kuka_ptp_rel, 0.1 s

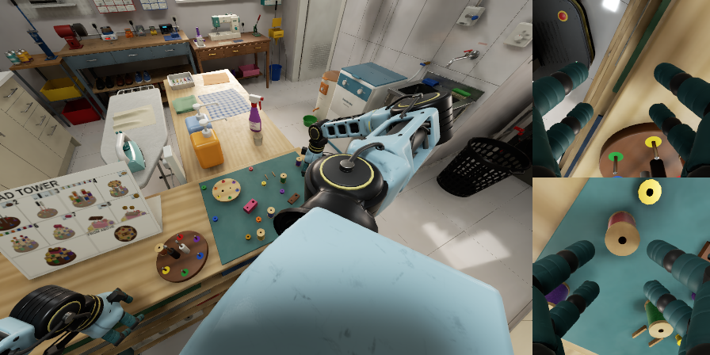R joints 80 114 -118 91 95 -53 -122, 191 -628 79, 0 1 -100, -11 99 1, 38, tips 19 -27 131, 19 27 131, -19 27 131, -19 -27 131. L joints 94 26 -127 100 -93 54 65, 424 107 77, 0 0 -100, 99 -14 0, 48, tips 19 32 131, 19 -32 131, -19 -32 131, -19 32 131. Torso joints 889. Base. Head -60 50. Camera 91 -69 684, 32 -55 -77, -86 -51 0

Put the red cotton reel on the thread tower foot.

L: PTP_REL {A1 0.02, A2 -0.01, A3 0.00, A4 0.04, A5 -0.02, A6 0.01, A7 0.05}
L: GRIP(47.9)
